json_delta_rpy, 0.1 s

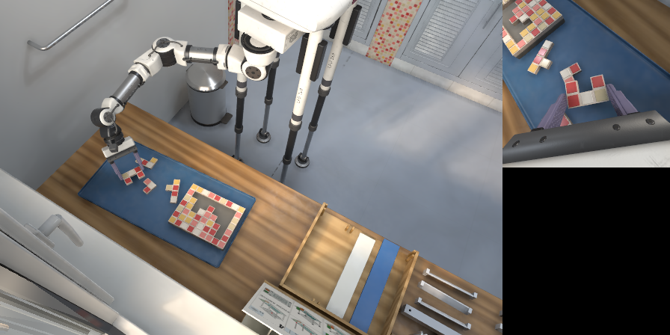R 799 -159 55, 20 56 -80, 94 -34 0, 73. Base. Camera 1126 572 1263, -44 -28 -85, -60 80 5

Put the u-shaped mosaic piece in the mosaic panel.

{"arm": {"position": {"x": -7.8, "y": 25.9, "z": 4.3}, "rotation": {"roll": -0.1, "pitch": 0.0, "yaw": -4.8}, "grip": 0.61}}
